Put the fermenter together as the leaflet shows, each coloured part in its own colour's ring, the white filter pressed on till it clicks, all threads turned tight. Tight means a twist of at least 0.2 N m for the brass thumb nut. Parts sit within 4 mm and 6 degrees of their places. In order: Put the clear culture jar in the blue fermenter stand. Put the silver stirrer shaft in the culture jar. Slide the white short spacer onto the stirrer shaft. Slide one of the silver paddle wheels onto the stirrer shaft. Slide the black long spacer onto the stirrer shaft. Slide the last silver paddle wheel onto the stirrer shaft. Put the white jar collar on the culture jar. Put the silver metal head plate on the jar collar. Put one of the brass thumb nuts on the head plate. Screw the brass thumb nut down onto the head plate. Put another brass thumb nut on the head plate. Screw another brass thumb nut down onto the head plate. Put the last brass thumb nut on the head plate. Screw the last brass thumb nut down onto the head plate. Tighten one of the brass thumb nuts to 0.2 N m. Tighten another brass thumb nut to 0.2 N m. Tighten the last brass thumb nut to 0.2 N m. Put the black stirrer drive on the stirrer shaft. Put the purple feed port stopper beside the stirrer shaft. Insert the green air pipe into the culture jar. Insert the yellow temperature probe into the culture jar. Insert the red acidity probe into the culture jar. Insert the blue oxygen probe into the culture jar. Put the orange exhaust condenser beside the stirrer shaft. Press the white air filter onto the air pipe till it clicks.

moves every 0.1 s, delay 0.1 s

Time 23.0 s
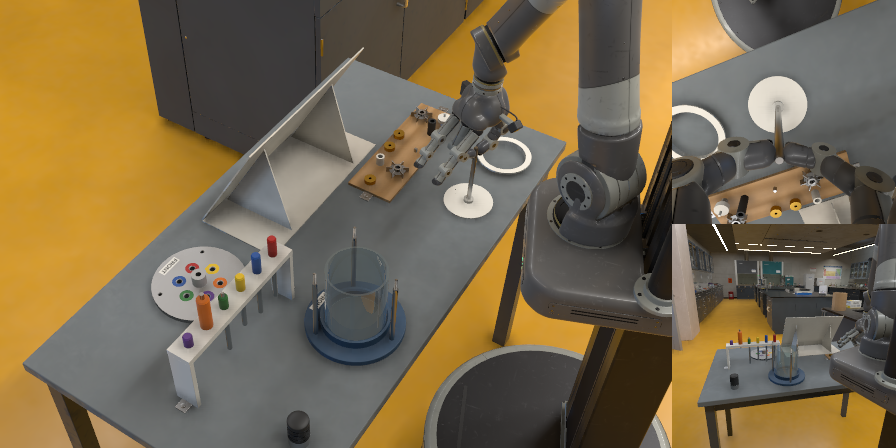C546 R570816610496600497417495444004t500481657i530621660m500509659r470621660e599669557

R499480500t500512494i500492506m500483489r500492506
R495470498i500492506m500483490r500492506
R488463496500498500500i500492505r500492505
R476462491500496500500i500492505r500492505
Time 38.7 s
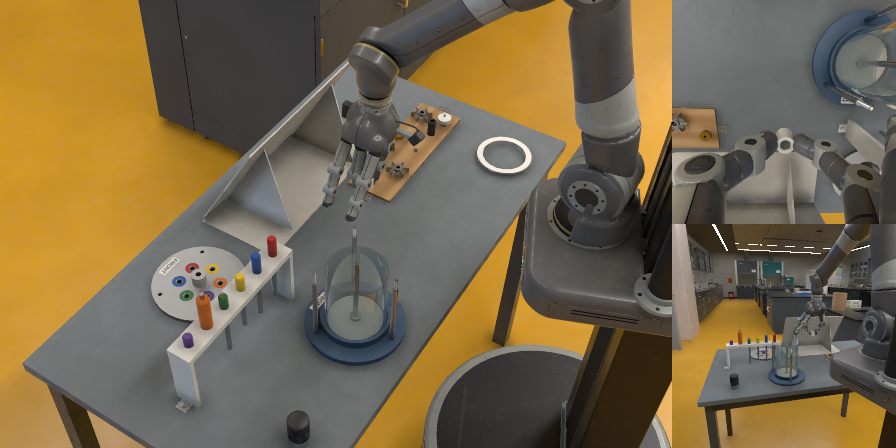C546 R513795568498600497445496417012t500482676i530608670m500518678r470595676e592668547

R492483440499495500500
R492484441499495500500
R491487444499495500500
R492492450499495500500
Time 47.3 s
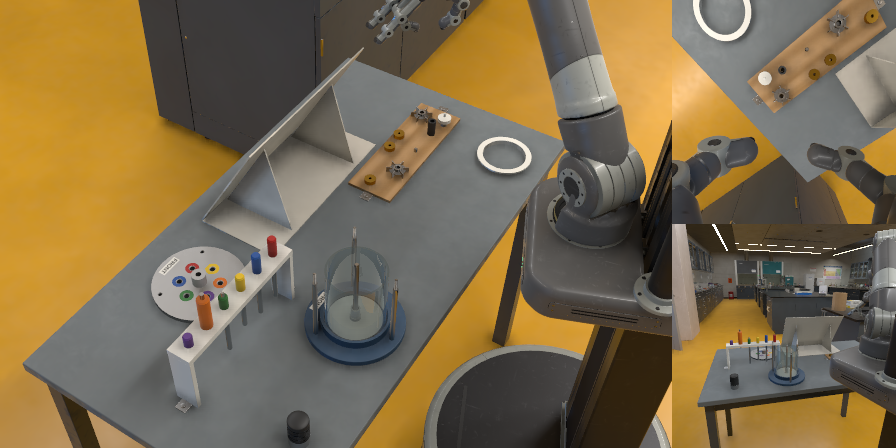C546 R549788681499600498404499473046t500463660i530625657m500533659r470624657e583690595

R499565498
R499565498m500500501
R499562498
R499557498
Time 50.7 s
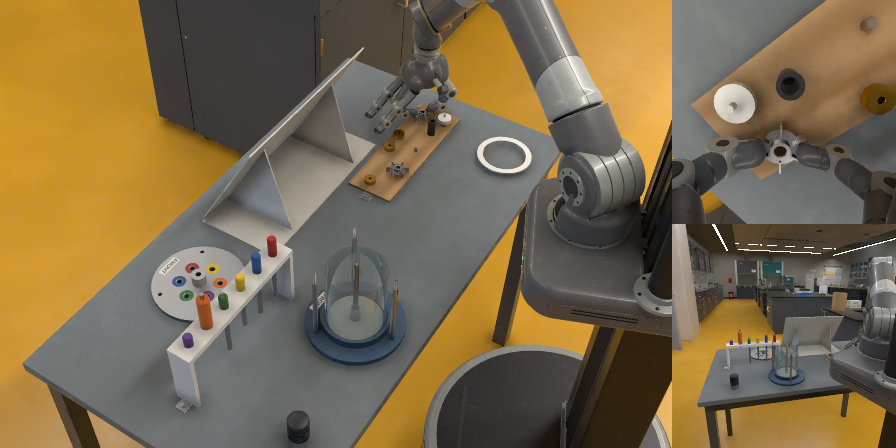C546 R549846681499600500406499466026t500471658i530620661m500521659r470620661e577712612

R500458500t500504499i500495504m500495499
R500448500i500498501m500495498r500494504
R500441500499500500500t500504499r500496502
R500437500m500494497r500497502
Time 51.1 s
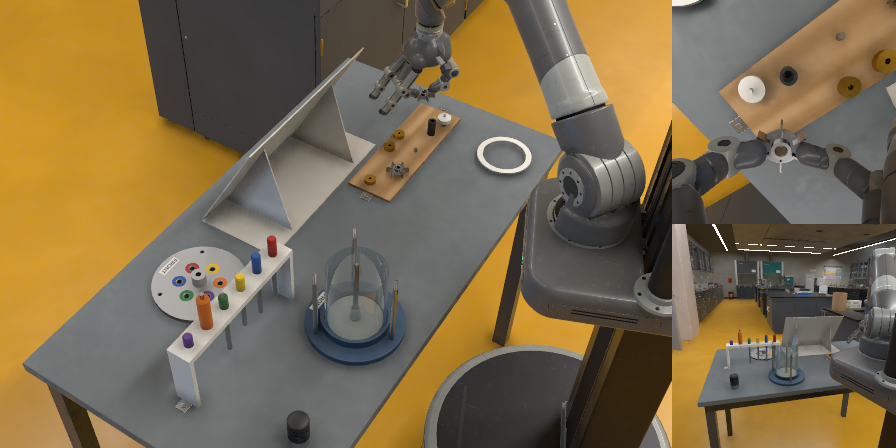C546 R549828681499600500406499466025t500472658i530611668m500521661r470612667e580702606

R500437500
R500437500
R499437498
R497440489499498500500
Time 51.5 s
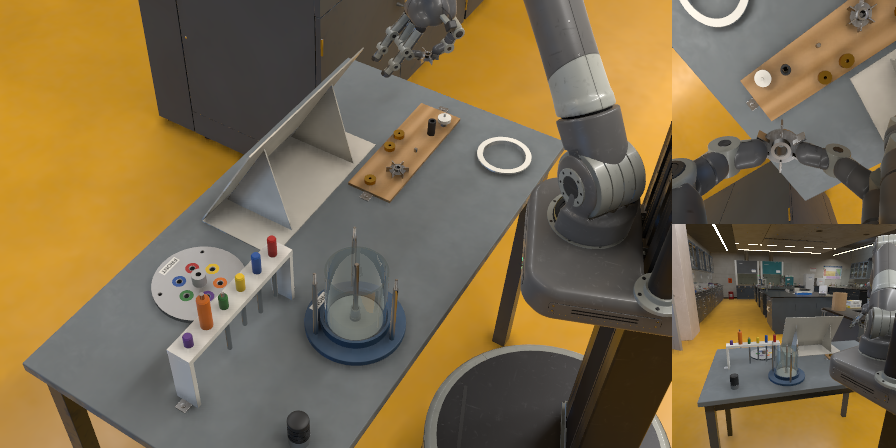C546 R549801681499600500406499466025t500472658i530610669m500521660r470609669e584692597

R494446477499495499500
R489460461500491499500
R485475448500489500500
R484488441499488499500
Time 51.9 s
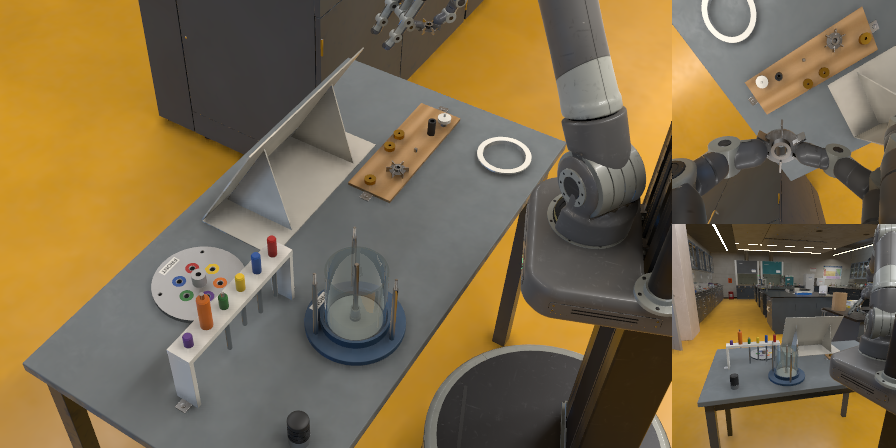C546 R547778671499600500409499459025t500472658i530610669m500521660r470609669e587682585

R483497439499487499500
R482504439499486500500
R483507439499487500500
R484509440499487499500
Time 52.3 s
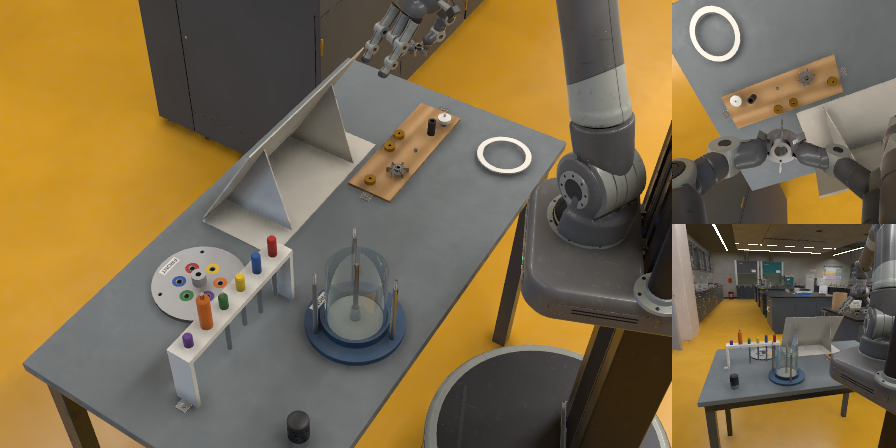C546 R539776645499600500419499442025t500472658i530610669m500521660r470609669e592673567

R483509440499487499500
R483509439499487500500
R484509440499487500500
R484509440499487500500
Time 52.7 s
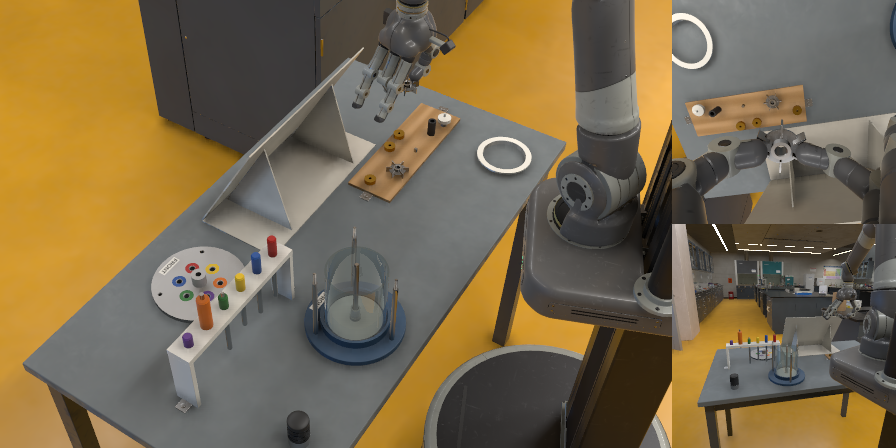C546 R532780618499600500432500427025t500473658i530610669m500521660r470609669e596669555

R483509440499487500500
R484509440499487500500
R484509440499488500500
R484509440499487500500
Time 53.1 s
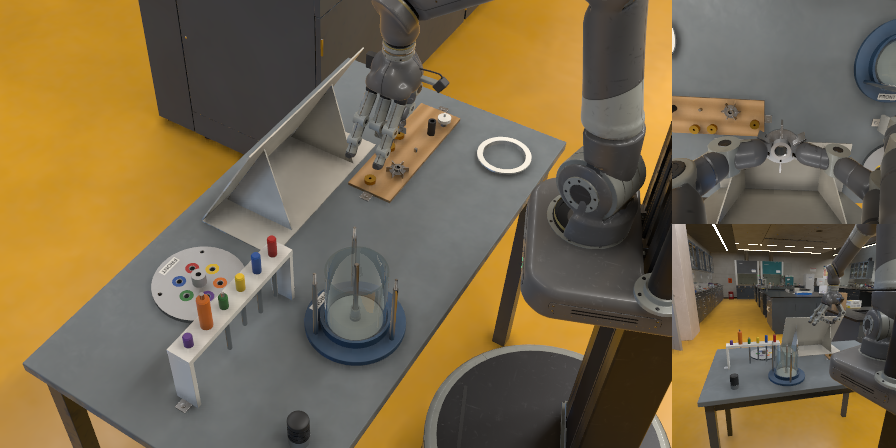C546 R525784591500600500448500415025t500473658i530610669m500521660r470609669e599667546

R483509440499487500500
R483509441499487501500
R484509440499487501500
R484508440499487500500
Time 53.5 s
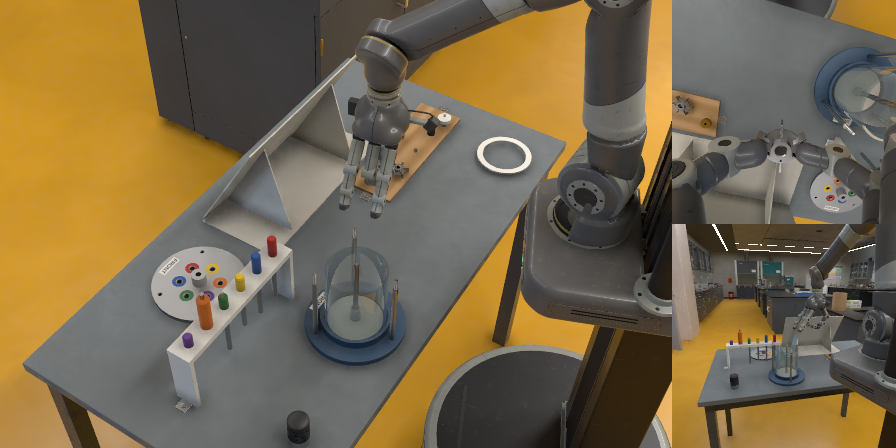C546 R518788564500600500466500406025t500473658i530610669m500521660r470609669e599667542

R484508441499487500500
R484509444499488501500
R486508449499489501500
R489506459499491500500
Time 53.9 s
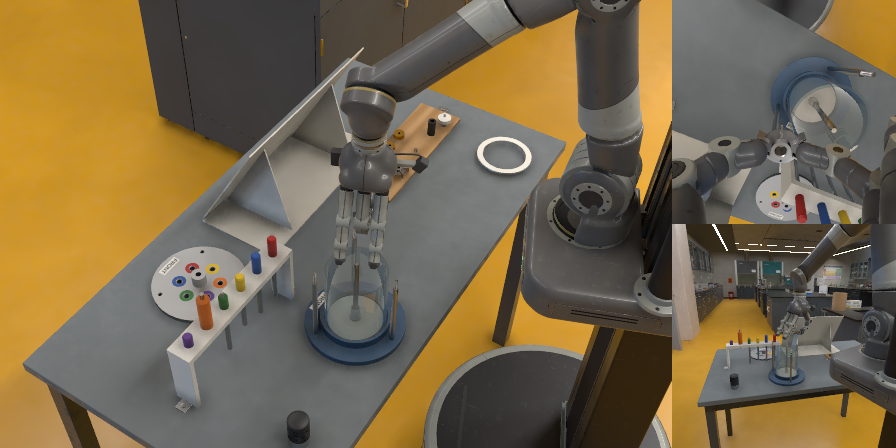C546 R511792538500600500485500401025t500473658i530610669m500521660r470609669e593668541

R491504469499494500500
R495502483499496501500
hold
R500500501
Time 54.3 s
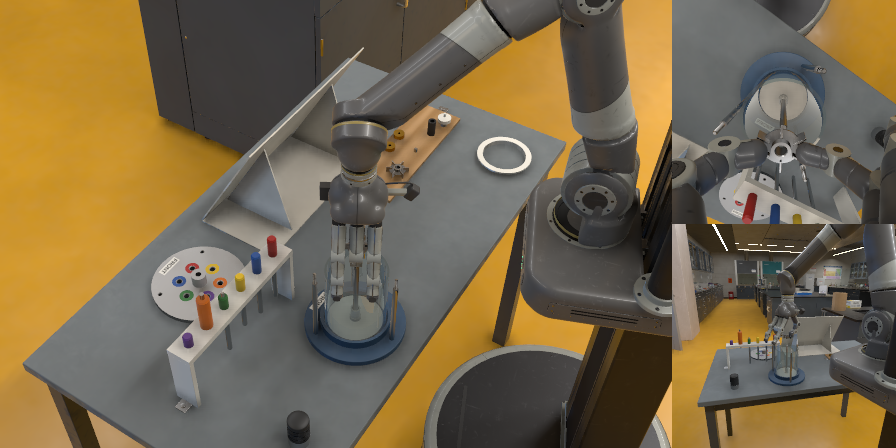C546 R507794524500600499495499400025t500473658i530610669m500521660r470609669e587669541

hold
hold
hold
R500507500
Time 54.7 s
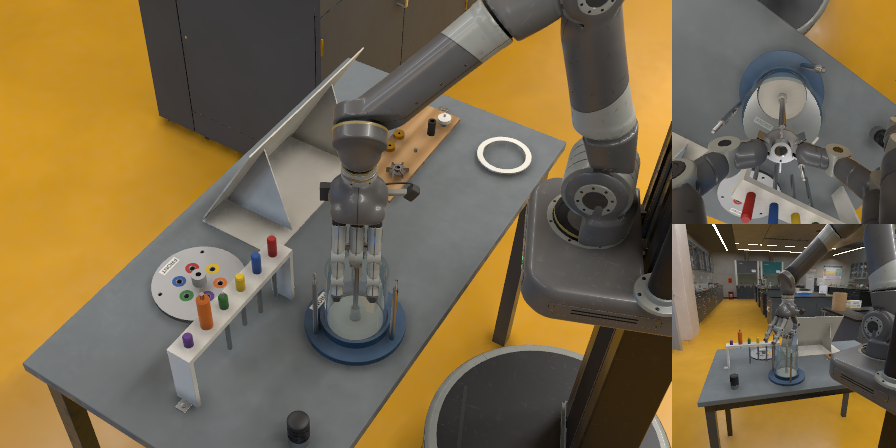C546 R507794524500600499495499400025t500473658i530610669m500521660r470609669e587669541

R500515499
R500516499
R500514500
R501513500
